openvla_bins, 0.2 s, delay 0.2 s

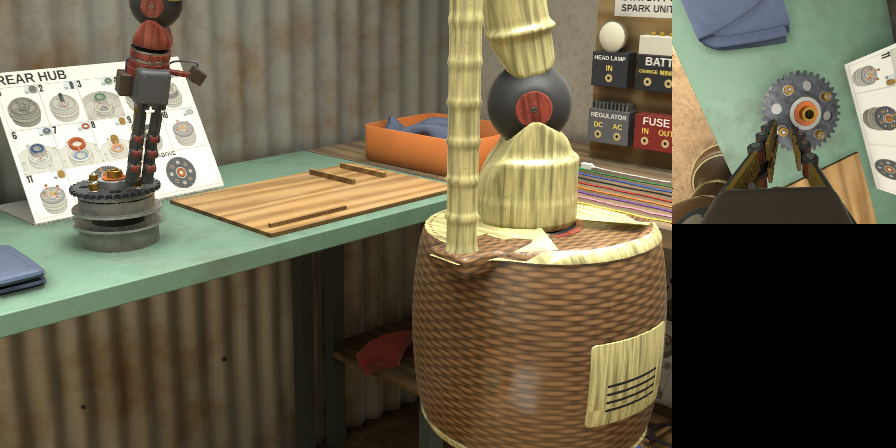R -329 -93 1554, -18 90 39, -41 -43 80, 21. Base. Camera 1306, -1 -96 -27

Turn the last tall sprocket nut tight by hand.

128 130 128 143 46 93 40 128 128 128
